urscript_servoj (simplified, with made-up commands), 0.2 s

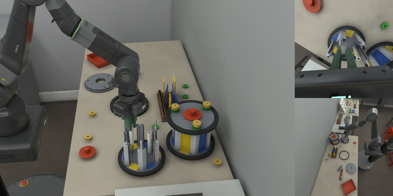R joints 8 38 88 0 53 37, 536 -134 156, 0 0 -100, 70 71 0, 13. Torso joints 445. Base. Camera 545 -994 903, 5 81 -59, 100 -7 -2
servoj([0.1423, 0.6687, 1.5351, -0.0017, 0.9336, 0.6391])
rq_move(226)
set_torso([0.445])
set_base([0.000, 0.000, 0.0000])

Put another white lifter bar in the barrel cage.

servoj([0.1426, 0.6762, 1.5373, -0.0018, 0.9247, 0.6390])
rq_move(254)
set_base([0.000, 0.000, -0.0005])
